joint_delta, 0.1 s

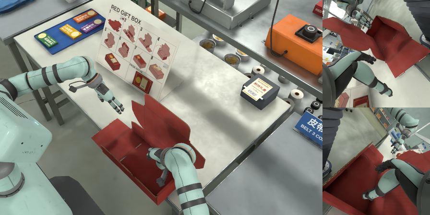R joints 48 41 -42 111 99 -84 -2, 418 -53 906, 4 1 -100, 5 100 2, 70, tips 13 -2 104, 17 81 106, 4 80 106. L joints 27 62 -19 104 113 -80 -34, 464 276 902, 18 1 -98, -18 98 -2, 81, tips 13 11 103, 18 -89 104, 3 -89 105. Torso joints 255. Base. Camera 87 -444 1870, 42 46 -78, 73 -68 -1

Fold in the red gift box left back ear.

R482459477469448522481501t500501500i500500500m500500500 L527471477470480499499500t500500500i500501500m500500500 B500500500
